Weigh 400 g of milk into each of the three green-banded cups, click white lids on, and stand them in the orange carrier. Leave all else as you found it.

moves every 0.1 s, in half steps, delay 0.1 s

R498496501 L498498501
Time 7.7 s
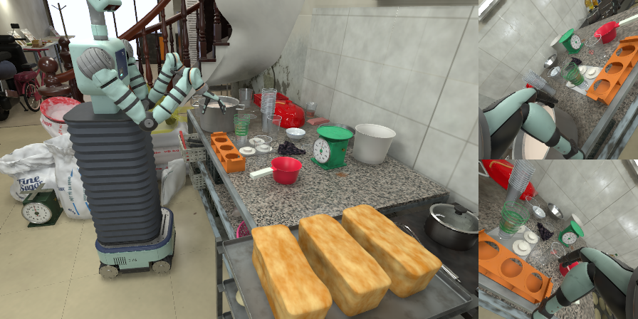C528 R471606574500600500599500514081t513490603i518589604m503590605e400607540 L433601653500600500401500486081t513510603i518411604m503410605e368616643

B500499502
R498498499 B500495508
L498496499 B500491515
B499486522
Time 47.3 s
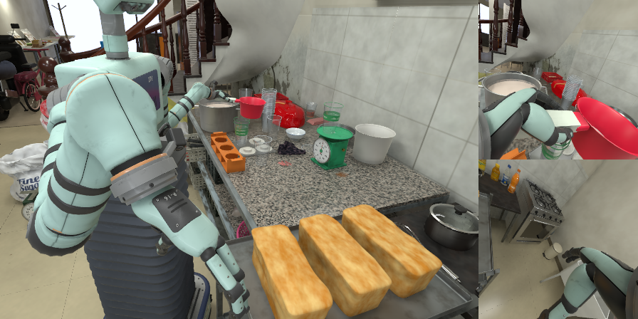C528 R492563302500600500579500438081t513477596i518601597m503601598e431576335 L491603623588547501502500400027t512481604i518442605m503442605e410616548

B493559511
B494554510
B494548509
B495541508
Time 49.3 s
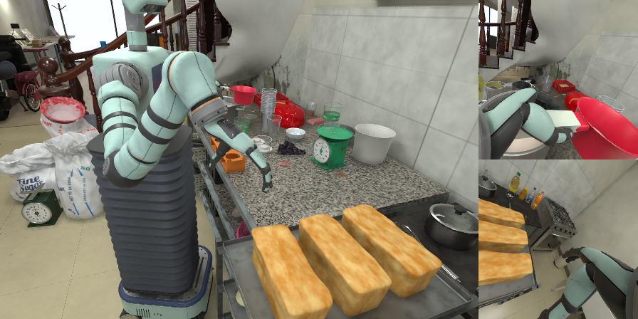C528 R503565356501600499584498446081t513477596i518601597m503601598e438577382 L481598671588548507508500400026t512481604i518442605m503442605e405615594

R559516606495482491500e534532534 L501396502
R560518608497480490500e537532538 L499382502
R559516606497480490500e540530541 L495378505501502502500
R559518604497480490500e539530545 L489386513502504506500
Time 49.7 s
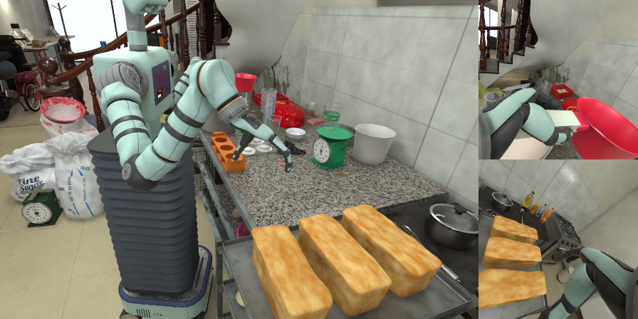C528 R516569379509600496590491458081t513477596i518601597m503601598e446584389 L481577672588548506508500400027t513481604i518442605m503442605e406608608

R557518605497480488500e536528548 L477412537503508518500
R553520606497480488500e531526548 L463440562502512531500
R547522607497480490500e529526548 L448474584503516541500
R543522608497480490500 L443500598504520547500
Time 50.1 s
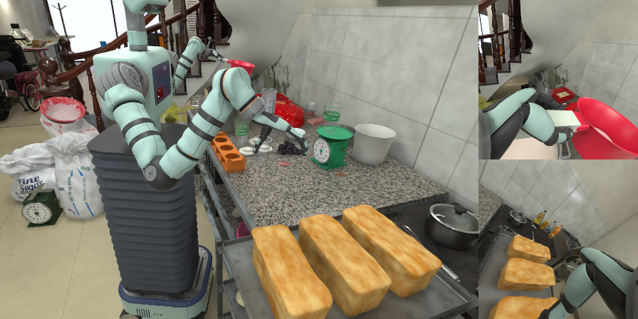C528 R530574402517598495594483472081t513477596i518601597m503601598e454590399 L476558680580560502501501400027t513481604i518442605m503442605e403589626

R540522610497480488500 L447524603505520548500
R537524608497480490500 L454544599507518548500e518446528
R535528609497480490500 L469552585507516548500e529454523
R533530609497480490500 L487552568509514549500
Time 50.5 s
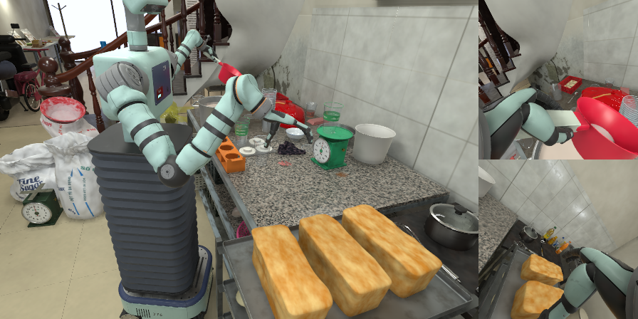C528 R539579427524597495596475487081t513477596i518601597m503601598e459595410 L464564702553585492485501401027t513481604i518442605m503442605e403573635

R527530609497480490500 L513544542511508551500
R523530610497480490500 L536532517513504550500
R519532611497480490500 L547518498512502546500
R515534612497482488500 L550510487513500540500
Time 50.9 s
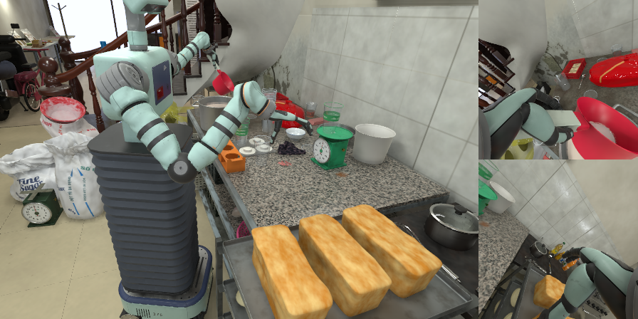C528 R546586453531595496595469503081t513477596i518601597m503601598e463598420 L466575712517598495477499403027t513481605i518442605m503442605e411563639

R513534612497482490500 L542504487510500528500
R511534613497480490500 L526500489507500519500
R511534613497480490500 L509498494503500510500
R510536609497482490500e517496541 L499496496
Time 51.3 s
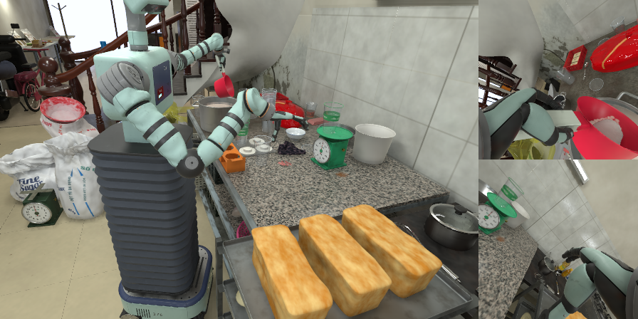C528 R550594479539592498591462517081t513477596i518601597m503601598e465600430 L474577711492600502477500403027t513481605i518442605m503442605e419557641

R508548593498484492500e514494529
R507562575498486492500e514490515
R505578550501490496500e506496507
R503588526501494498500e492508508
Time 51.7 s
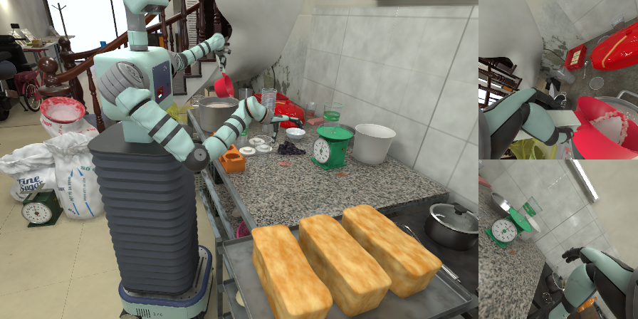C528 R552605501545589501585457529081t513477596i518601597m503601598e469598438 L474577711491600502477500403027t513481605i518442605m503442605e419557641

R501576510e488512507
R498558499
R498532494500500500500
R499508496
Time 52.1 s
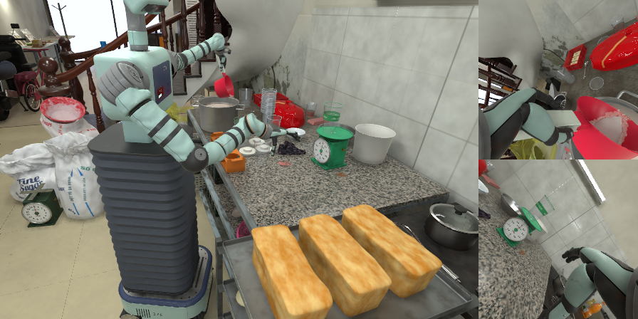C528 R553620506546589502584456531081t513477596i518601597m503601598e467600439 L475577710491600502477500403027t513481605i518442605m503442605e419557641

hold
hold
hold
R497498497
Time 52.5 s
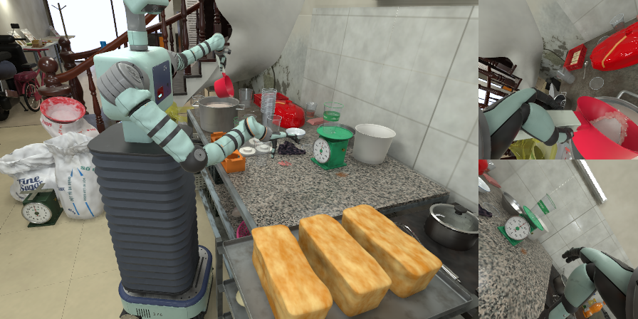C528 R553623506546589502584456531081t513477596i518601597m503601598e467600439 L475577711491600502477500403027t513481605i518442605m503442605e419557641

R497498495 L497494497
R498498492 L496492493
R498498492
hold
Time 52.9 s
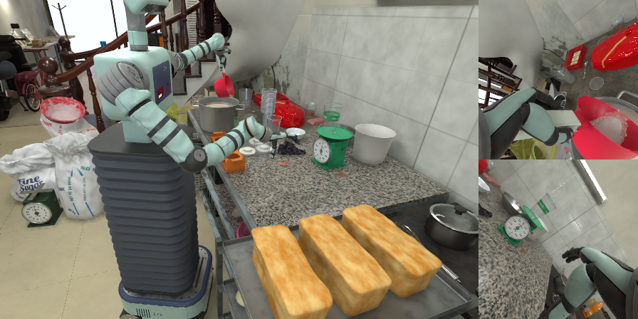C528 R553623505546589502584456531081t513477596i518601597m503601598e466601439 L475577710491600502477500403027t513481605i518442605m503442605e419557641

hold
hold
hold
hold
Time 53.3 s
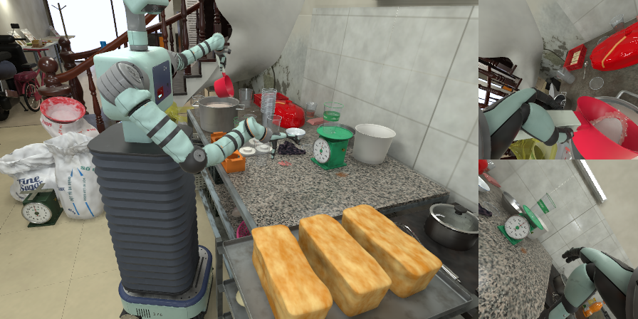C528 R553623504546589502584456531081t513477596i518601597m503601598e466601438 L474577710491600502477500403027t513481605i518442605m503442605e419557641

hold
hold
L497498497
L499512496501500502500
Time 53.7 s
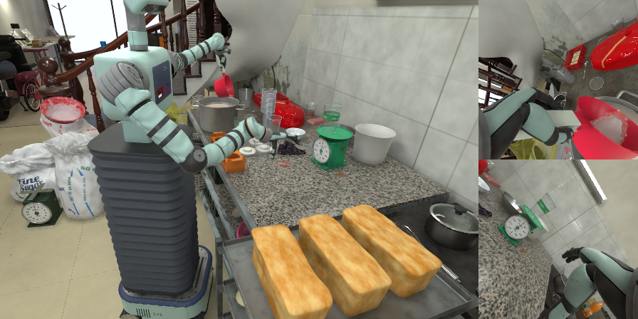C528 R553623505546589502584456531081t513477596i518601597m503601598e466601438 L474577710491600502477500403027t513481605i518442605m503442605e419557641

L499530498501502502500
L500546500501502504500
L502554499499502504500
L502560499499502504500
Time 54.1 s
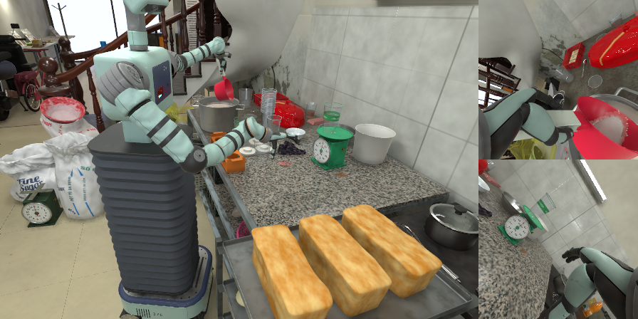C528 R553623504546589502584456531081t513477596i518601597m503601598e466601438 L475584710489599502476499403027t513481605i518442605m503442605e419560640

L502560499501502504500t501481495m501506498
L499568498501502502500
L498572499
L497550497
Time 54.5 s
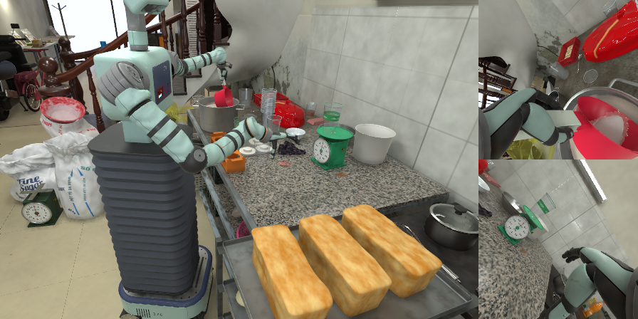C528 R553623505546589502584456531081t513477596i518601597m503601598e466601438 L476599711486599502475498403027t513481605i518442605m504442605e419566639

L495520497499500498500
L489498499498500494500
L486482502498500492500
L488466501498500494500
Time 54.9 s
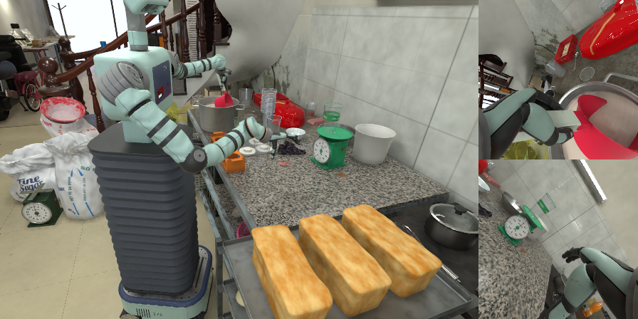C528 R553623505546589502584456531081t513477596i518601597m503601598e466601438 L475606711488599501474498403027t513481604i518442605m504442605e418569638

L489456499500500494500
L489460499
L487468499498500494500
L474478503494500485500
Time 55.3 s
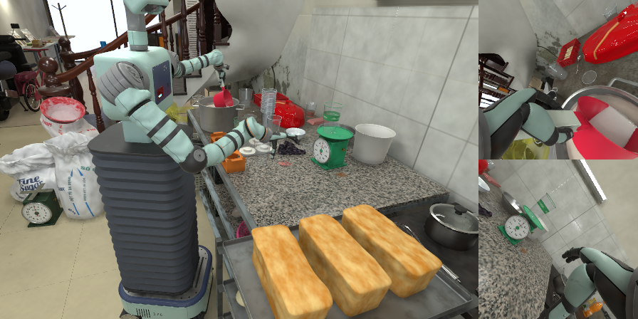C528 R553623505546589502584456531081t513477596i518601597m503601598e466601438 L473599711492600501474499403027t513481605i518442605m504442605e416567639

L457484509491500475500
L447482512491500467500
L445478512491500465500
L451474511492500469500
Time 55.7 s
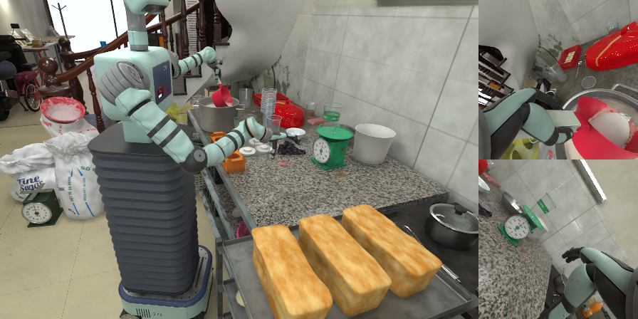C528 R553623505546589502584456531081t513477596i518601597m503601598e466601438 L466596713510599495474498404027t513481605i518442605m504442605e409569637

L460472506493500475500
L472474503495500481500
L480480503496500485500
L488488501497498490500
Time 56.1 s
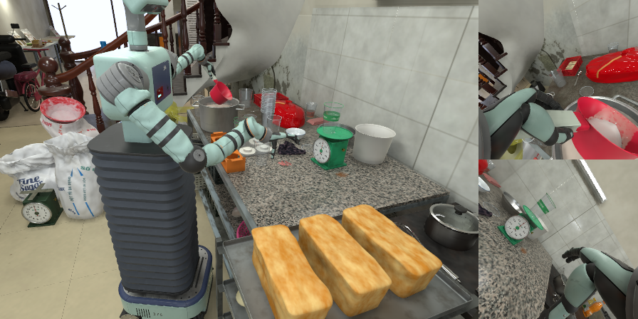C528 R553623504546589502584456531081t513477596i518601597m503601598e466601438 L458591715529595490473498404027t512481605i518442605m504442605e403570636

L491492498498498494500
L495494497
hold
hold
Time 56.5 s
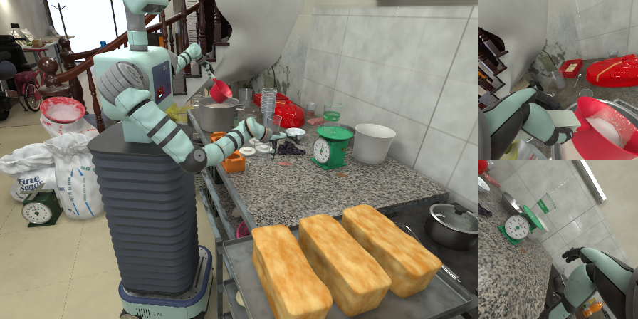C528 R553623505546589502584456531081t513477596i518601597m503601598e466601438 L456590716534593488474498404027t512481605i518442605m504442605e402571636

hold
hold
hold
L499496498
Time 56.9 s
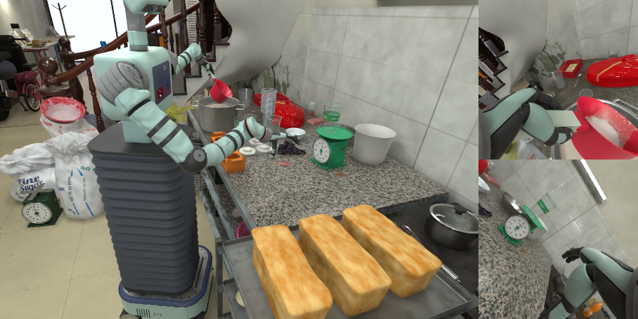C528 R553623505546589502584456531081t513477596i518601597m503601598e466601438 L456590716534593488474498404027t512481605i518442605m504442605e402571636

Lt503481495
hold
hold
L495478495501500496500
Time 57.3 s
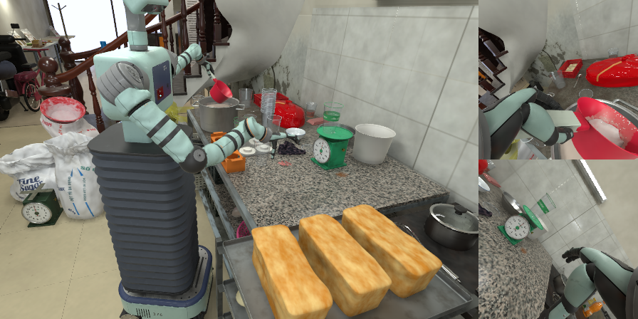C528 R553623505546589502584456531081t513477596i518601597m503601598e466601438 L457590716534593488474498404027t513481605i518442605m504442605e403570636

L492462494500502492500
L498452486500502492500
L509448473500504492500
L530454451502508491500
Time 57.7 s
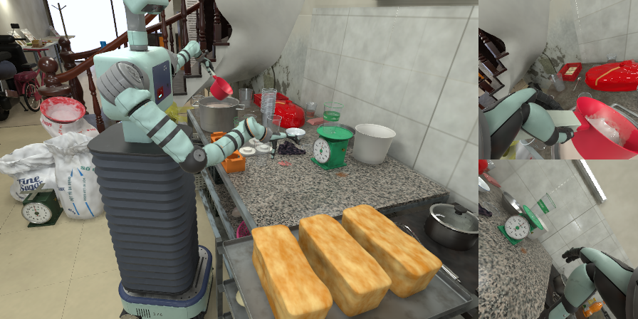C528 R553623505546589502584456531081t513477596i518601597m503601598e466601438 L456584715538592488473499404027t513481605i518442605m504442605e401569636

L552466430504510493500
L562474421507510494500
L565476418507512496500
L565476417505512497500
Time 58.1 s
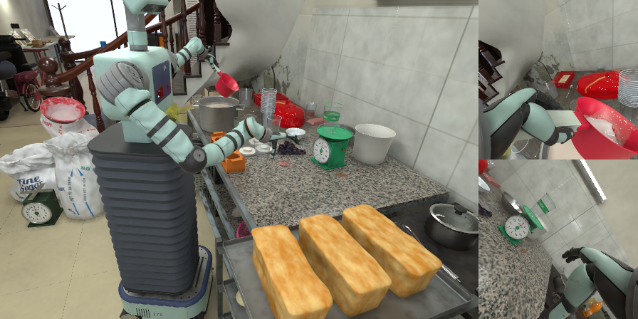C528 R553623504546589502584456531081t513477596i518601597m503601598e466601438 L467576702541591490467504406027t514482605i518442605m504442605e398572634

L567476416505512495500
L567478416507512494500
L567478416507514494500
L567476418505514495500
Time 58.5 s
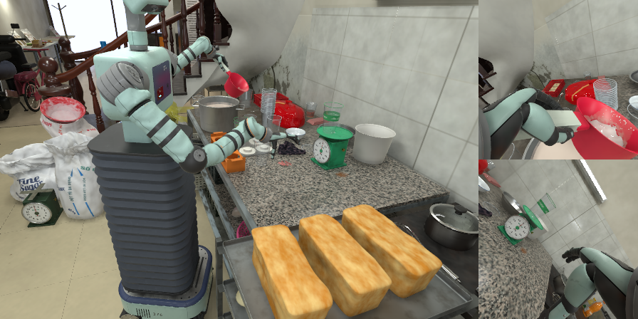C528 R553623505546589502584456531081t513477596i518601597m503601598e466601438 L482572684542590491459510409027t513481605i518442605m504442605e399573634

L568476420505512497500
L571478423507512496500
L574478427507512494500
L574476429507512494500
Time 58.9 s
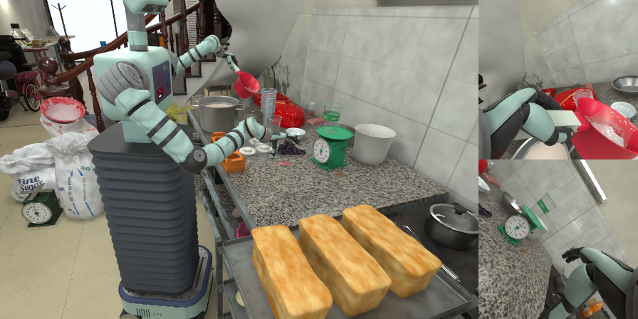C528 R553623504546589502584456531081t513477596i518601597m503601598e466601438 L498568667543590492451516414027t514481605i518442605m504442605e404570636

L575478432507512496500
L576478434507512496500
L579478438507512494500
L582478441507512494500e566468505
